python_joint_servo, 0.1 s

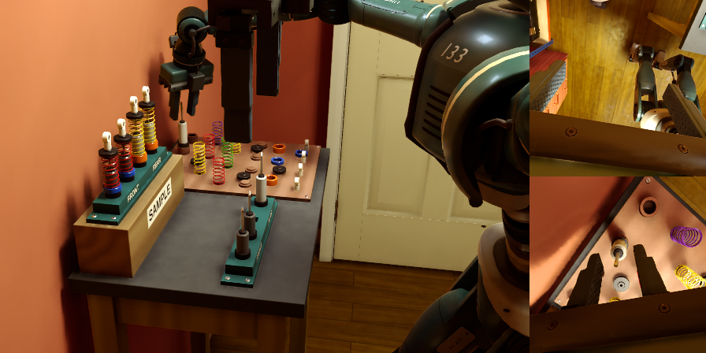R joints 101 37 -117 56 -84 70 -123, 637 -375 103, 20 -16 -97, -61 -79 1, 36. L joints 1 121 31 104 130 -108 29, 316 365 388, 0 0 -100, 0 -100 0, 110. Torso joints 405. Base. Camera 218 835 547, 17 -89 -43, -98 -19 1
right.servo_j([1.756, 0.643, -2.045, 0.980, -1.465, 1.217, -2.155])
right.gripper.move(0.036)
left.servo_j([0.020, 2.110, 0.536, 1.821, 2.267, -1.890, 0.514])
left.gripper.move(0.110)
torso.move(0.405)
base.move(0.000, 0.000, 0.000)

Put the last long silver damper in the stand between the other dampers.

right.servo_j([1.745, 0.634, -2.046, 0.958, -1.469, 1.209, -2.152])
